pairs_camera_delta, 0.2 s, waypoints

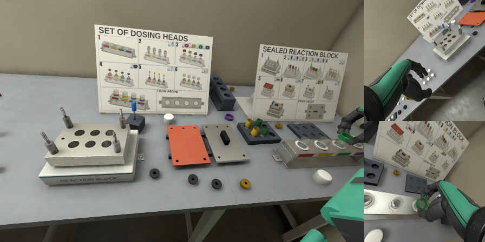R 512 46 480, -11 76 64, 27 -60 76, 30, tips 15 24 124, 23 69 125, 6 69 125, -10 42 56, -22 42 51. L -396 58 116, -12 76 64, -8 63 -77, 37, tips 15 -21 124, 23 -73 126, 6 -73 125, -10 -40 66, -22 -39 60. Base. Head -30 28. Camera 389, 12 -76 -64

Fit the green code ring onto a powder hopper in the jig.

R: position x=+0 y=+3 z=+1 grip=-15 thumb thumb_x=+1 thumb_y=+12 thumb_z=-3 index index_x=-1 index_y=-6 index_z=-1 middle middle_x=+0 middle_y=-6 middle_z=-2 ring ring_x=+0 ring_y=+0 ring_z=+1 little little_x=+0 little_y=+0 little_z=+0 | L: position x=+0 y=+0 z=+0 grip=+1 thumb thumb_x=+0 thumb_y=+0 thumb_z=+0 index index_x=+0 index_y=+0 index_z=+0 middle middle_x=+0 middle_y=+0 middle_z=+0 ring ring_x=+0 ring_y=+0 ring_z=+0 little little_x=+1 little_y=+0 little_z=-1 | base forward=+0 left=+0 turn_left=+0.0
